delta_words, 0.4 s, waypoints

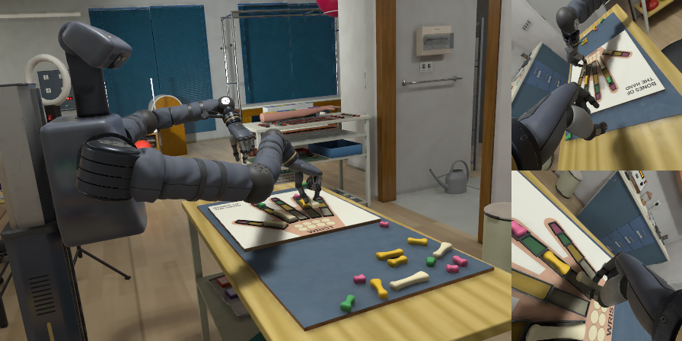R 143 392 1232, 5 98 -19, 97 0 25, 4, tips 15 33 124, 16 59 125, 7 44 63, -10 42 56, -22 42 51. L -79 301 1501, 0 100 0, -56 0 83, 20, tips 15 -23 125, 15 -71 126, 7 -44 74, -10 -41 66, -21 -39 60. Base. Camera 463, -2 23 97, 100 8 0

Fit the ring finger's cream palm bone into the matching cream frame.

R right 2 down 9 away 8 cw 3 close 4t501510497i502491497m500500500r500500500l500500500 L near 1 tipaway 0 close 1t500500500i499499500m500500500r500499499l500500500 B500500500
